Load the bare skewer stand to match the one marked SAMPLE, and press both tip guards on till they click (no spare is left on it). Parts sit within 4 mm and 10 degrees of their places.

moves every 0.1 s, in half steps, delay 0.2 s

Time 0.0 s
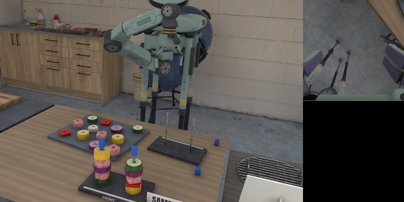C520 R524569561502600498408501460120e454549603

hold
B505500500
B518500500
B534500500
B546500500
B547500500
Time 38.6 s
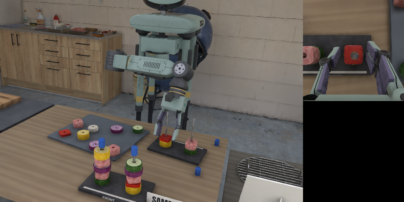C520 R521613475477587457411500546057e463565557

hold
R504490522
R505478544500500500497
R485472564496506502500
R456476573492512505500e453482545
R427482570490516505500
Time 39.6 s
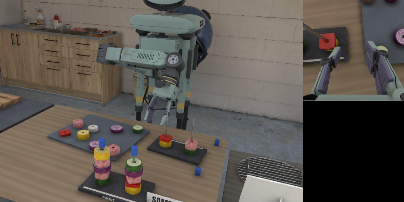C520 R509607494470583454416500555054e451560570

R394498527489524511500
R396500521489524511500
R395500517489522511500
R391500516489522513500
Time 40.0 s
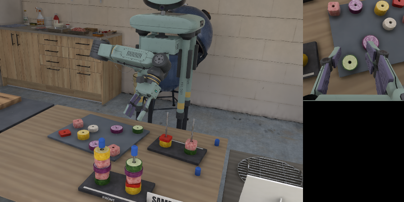C520 R487606502456576453426500568054e441558584

R393500515489524513500
R395502513489522513500
R393504511491520513500
R394504509493520513500
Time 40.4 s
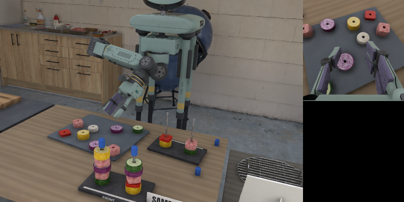C520 R462606506441567456440500580054e434558598

R401506511493518511500
R414508509495514509500
R435508509497508506500
R466504506498504504500
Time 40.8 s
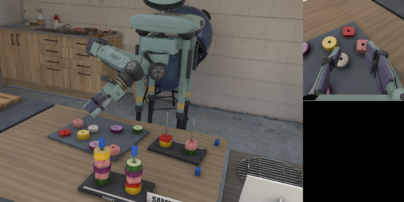C520 R443607508431561461450500587054e432559604

R488502501498502502500
R500500500
hold
hold
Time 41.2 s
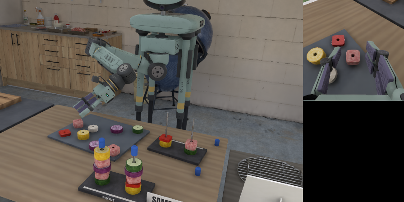C520 R434608509428558462454500589054e431560608

hold
R498514498500498500500
R494526497500496500500
R491534495500496500500
R491532495
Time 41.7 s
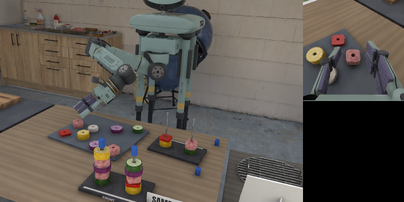C520 R434610509428558462453500588054e430560608

R493530495
R494524497
R496516498
R498510498
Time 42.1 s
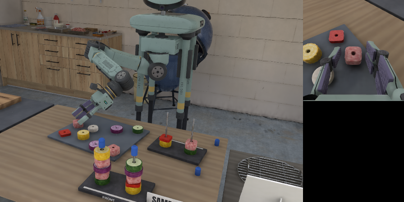C520 R432616508428558461452500588054e429564607

hold
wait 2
R500500500500500500479
hold
hold
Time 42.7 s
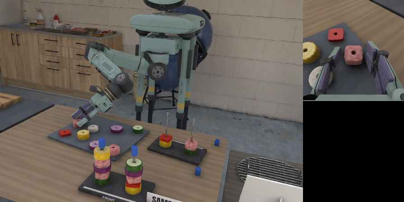C520 R432618508428558461452500588054e429565607

hold
hold
hold
hold
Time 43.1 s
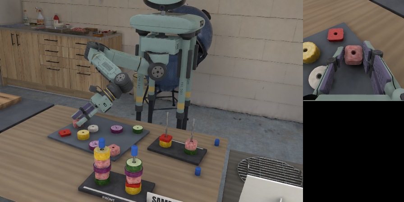C520 R432618508428558461452500588037e429565607

hold
R502488500
R508464499
R525442493500498500500
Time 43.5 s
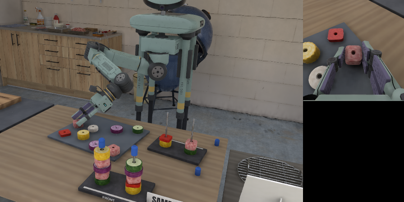C520 R432618508428558461452500588036e429565607

R552432482500492500500
R578432474500486500500
R590440472500484500500
R595450470500482500500e517502450
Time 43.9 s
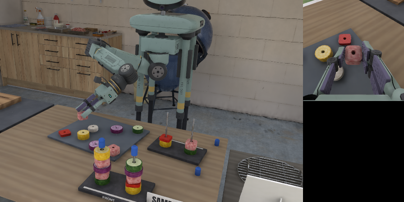C520 R439606505430558458448500586036e431560606

R599456467500480500500e518510444
R599460465500480500500
R599462467500478500500
R601462467500478500500
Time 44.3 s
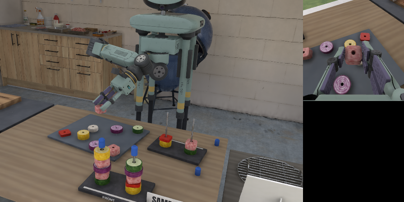C520 R462595498437558448436500577036e436558593

R601466465500478500500
R601468465500476500500
R603468465498476500500
R603470465498478500500
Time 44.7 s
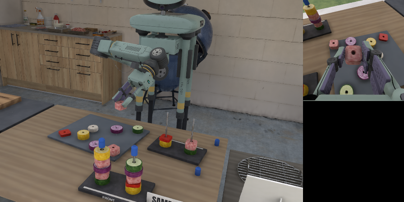C520 R483587490446558439425499566036e444554582

R605474465500478498500e546506441
R605480465500480498500e547524435
R605486465500482500500e554516438
R595492468498484500500e555506448
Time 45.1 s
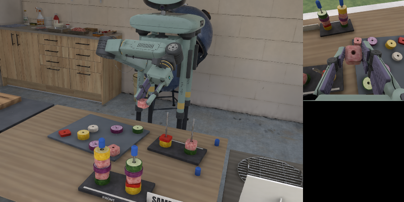C520 R502582484455558432416500555036e451553573

R578498476498488500500e546500463
R551502485500492500500
R523502493500496500500
hold
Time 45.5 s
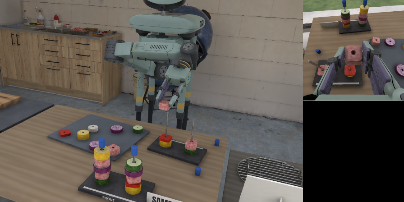C520 R520581477462558428412500547036e462555562

hold
hold
R500508500
R500514502
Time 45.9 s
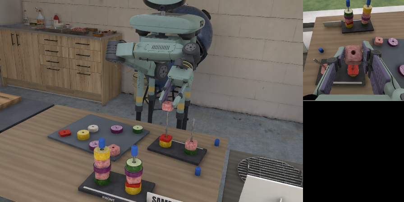C520 R522581477463558427411500546036e464555561

R500520502
R500522502
R500526500
R498534500
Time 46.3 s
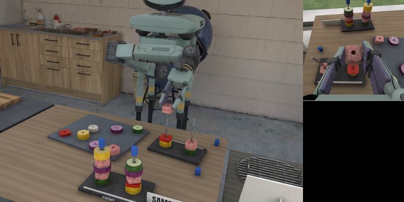C520 R522584477463558427411500546036e464556561

R500554500
R500572500
R500582500
R500578500
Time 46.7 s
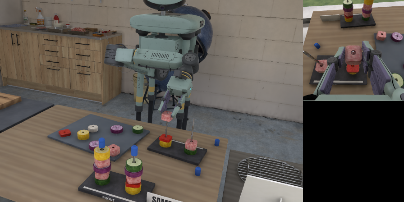C520 R522593477462558428411500546036e463560560

R500558500
R500534502
R500514502
R500508500
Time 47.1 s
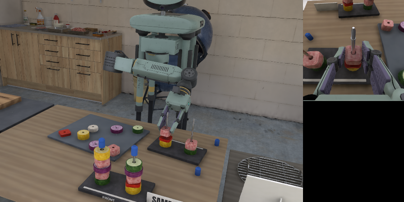C520 R522607477462558427411500546036e462567557

hold
hold
hold
R500500500500500500516
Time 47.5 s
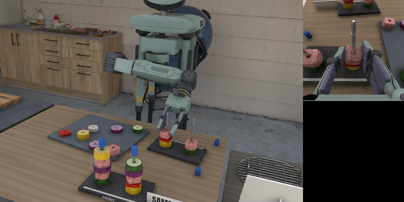C520 R522609477463558428411500546036e462568557

hold
hold
hold
hold
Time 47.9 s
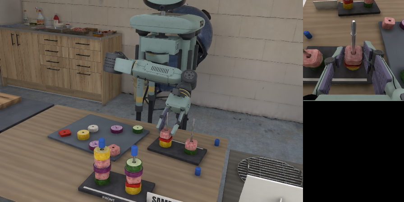C520 R522609477463558428411500546046e462568557

hold
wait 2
R504486516500500500516
R504472534
R485464552500496500500
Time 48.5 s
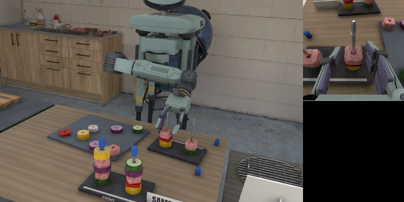C520 R522609477463558428411500546052e462568557

R458468561502492500500
R430482560504488498500
R415496553504486498500
R408508544504486498500
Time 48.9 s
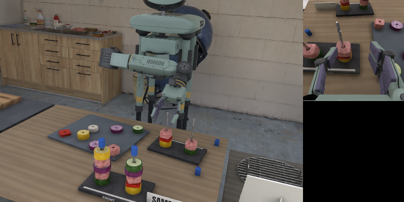C520 R517602488466558426409500542068e456564563

R402512539504486500500
R405514532504486500500
R401518531504486500500
R402520527504486498500e445538627
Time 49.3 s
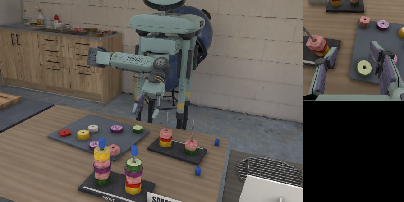C520 R495604499475561425405500531068e433570591

R408518524502488498500e460532619
R426516520502490500500e476528593
R445512516502494500500
R469508509
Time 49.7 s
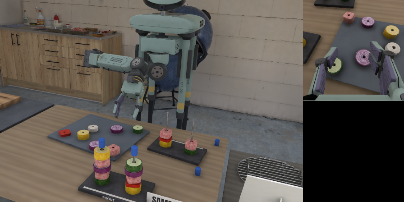C520 R477608504483562424402500522068e425577615

R488502503
hold
hold
R500512496
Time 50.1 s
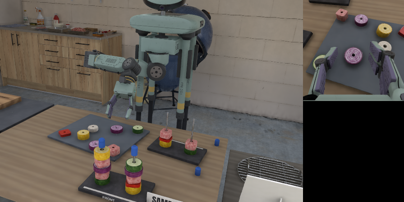C520 R473609505484563424402500521068e424579620

R497526490500498502500
R497534488
R497534490500500500500
R499530492
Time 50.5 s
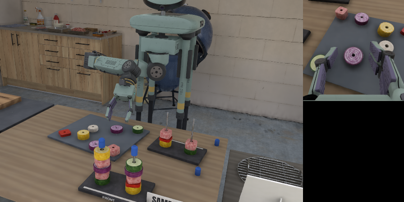C520 R472613504484563424402499520068e424582619

R499522494
R500516496
R500510498
hold
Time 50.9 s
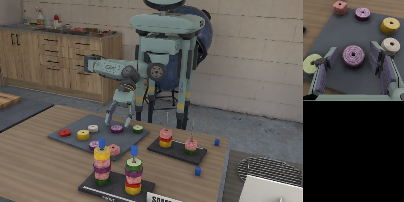C520 R472618502484563424402500521068e424584618

hold
R500500500
hold
R500500500500500500478
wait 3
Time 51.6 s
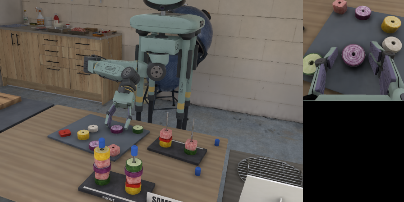C520 R472619502484563424402500521066e424585618

hold
hold
hold
hold
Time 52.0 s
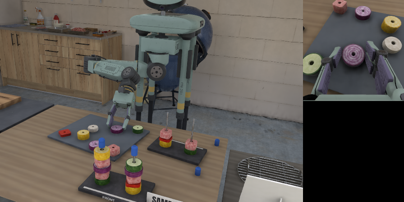C520 R472619502484563424402500521051e424585618

R500496498
R502476498
R510452495
R527430485500498500500e509452471
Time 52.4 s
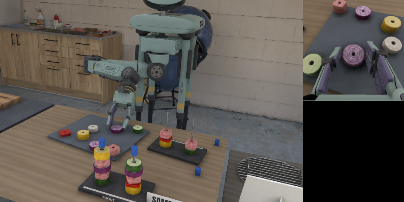C520 R472618502484563424402500521051e424584617

R547416471500496500500e515442450
R564416463500494500500e523442433
R572424460500492500500e529446431
R578430461498490500500
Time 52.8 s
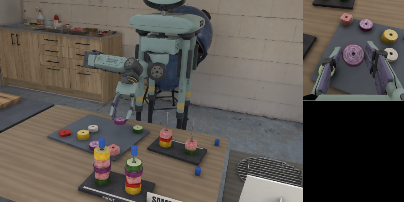C520 R477605499485563424402500519051e425576611

R584434461498490500500
R588440460500490500500
R590448460500492500500
R594462460498492500500
